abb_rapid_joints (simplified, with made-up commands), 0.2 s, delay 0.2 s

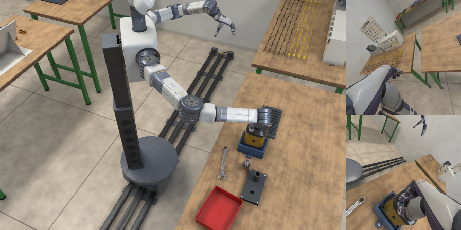R joints 85 69 -94 61 130 -79 -89, 536 -497 187, 0 0 -100, 27 96 0, 4, tips 15 33 124, 16 60 125, 7 45 62, -10 43 56, -22 42 51. L joints 69 45 -53 108 52 -93 49, 591 205 297, 0 0 -100, -100 0 0, 96, tips 15 12 123, 21 -106 124, 4 -106 125, -13 -107 122, -28 -104 102. Torso joints 818. Base. Camera 10 -1438 1372, 9 68 -73, 99 -17 -3
T_ROB_R: MoveAbsJ [85.4,68.9,-93.8,60.5,130.1,-79.3,-89.3], v10, fine, tool0;
T_ROB_R: g_MoveTo 4.0;
T_ROB_R: Set_thumb [14.9,33.5,124.3];
T_ROB_R: Set_index [15.5,60.2,125.2];
T_ROB_R: Set_middle [6.8,44.8,62.4];
T_ROB_R: Set_ring [-9.7,42.9,55.7];
T_ROB_R: Set_little [-22.0,41.5,51.1];
T_ROB_L: MoveAbsJ [68.9,44.6,-52.6,108.2,51.5,-92.5,49.3], v10, fine, tool0;
T_ROB_L: g_MoveTo 96.0;
T_ROB_L: Set_thumb [15.0,12.0,123.1];
T_ROB_L: Set_index [21.1,-105.6,124.2];
T_ROB_L: Set_middle [4.0,-106.2,125.3];
T_ROB_L: Set_ring [-12.6,-106.9,121.5];
T_ROB_L: Set_little [-28.2,-104.4,102.2];
Set_torso [817.7];
Set_base [0.0,0.0,0.0];

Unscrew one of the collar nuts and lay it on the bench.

T_ROB_R: MoveAbsJ [86.5,69.1,-93.4,60.9,129.2,-80.3,-88.1], v40, fine, tool0;
T_ROB_R: g_MoveTo 0.0;
T_ROB_R: Set_thumb [15.6,46.9,120.1];
T_ROB_R: Set_index [17.7,46.0,120.3];
T_ROB_R: Set_ring [-9.9,42.2,56.2];
T_ROB_R: Set_little [-21.5,41.1,51.4];
Set_base [0.0,-0.1,0.0];
